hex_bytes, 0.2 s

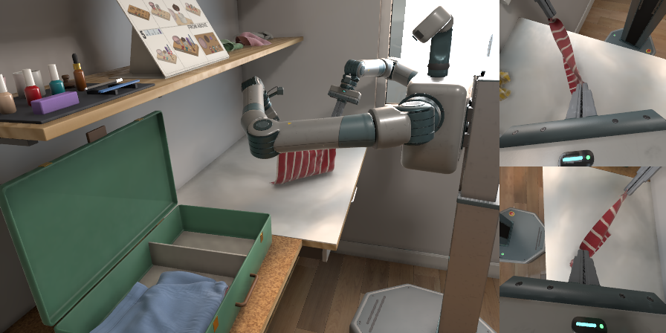R 328 491 1616, -40 88 -25, -82 -22 53, 2. L 105 494 1496, 43 86 25, 22 17 -96, 2. Base. Camera 738, -2 38 93, 100 7 0

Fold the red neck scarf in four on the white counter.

84D84479183B865816FFF8728BE7748868226C6FFF800800800
